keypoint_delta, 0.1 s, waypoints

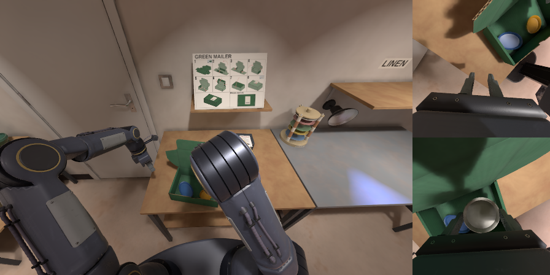R 9 633 393, 8 98 15, 90 -1 -43, 83. L -285 599 425, 18 98 -3, 58 -13 -81, 30. Base. Camera 767, 0 68 74, 100 0 0

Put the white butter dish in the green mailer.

R455514515507498502493500498 L501500500499500500499499500 B500500500
